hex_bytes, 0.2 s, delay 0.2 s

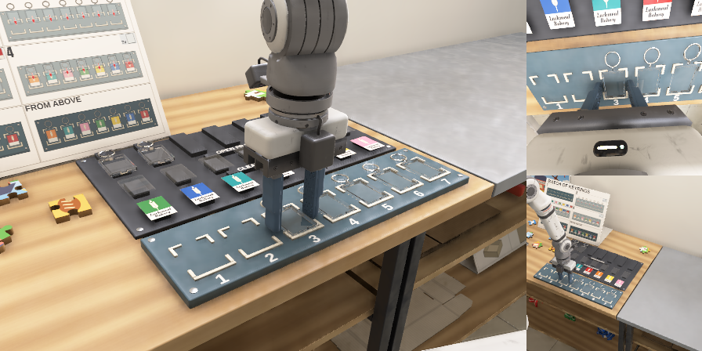R 42 305 476, 0 100 0, 82 0 58, 46. Camera 317, 1 47 88, 100 -2 0

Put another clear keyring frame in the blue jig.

8427ED76080080080088B
